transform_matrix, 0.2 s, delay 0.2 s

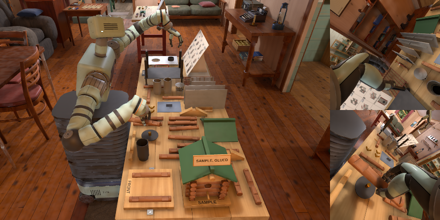R 332 -325 135, 3 5 -100, 35 93 6, 20, tips 12 23 105, 18 55 106, 4 56 105. L 531 226 331, 0 0 -100, -96 26 0, 33, tips 13 -17 105, 18 -62 105, 4 -62 105. Base. Camera 378 -1221 836, 5 82 -58, 100 -6 0
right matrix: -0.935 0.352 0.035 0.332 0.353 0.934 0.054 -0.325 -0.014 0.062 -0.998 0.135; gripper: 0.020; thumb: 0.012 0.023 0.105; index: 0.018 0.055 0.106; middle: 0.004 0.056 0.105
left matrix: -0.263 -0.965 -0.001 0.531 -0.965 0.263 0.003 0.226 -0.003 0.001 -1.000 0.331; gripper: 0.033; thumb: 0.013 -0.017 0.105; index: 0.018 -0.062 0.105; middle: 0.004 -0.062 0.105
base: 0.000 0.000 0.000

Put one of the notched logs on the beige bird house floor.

right matrix: -0.936 0.352 0.034 0.332 0.353 0.934 0.050 -0.322 -0.014 0.059 -0.998 0.136; gripper: 0.005; thumb: 0.013 0.032 0.102; index: 0.017 0.049 0.104; middle: 0.004 0.053 0.104
left matrix: -0.263 -0.965 0.000 0.531 -0.965 0.263 0.000 0.229 0.000 0.000 -1.000 0.331; thumb: 0.012 -0.016 0.104; middle: 0.004 -0.063 0.105
base: -0.003 -0.019 -0.056
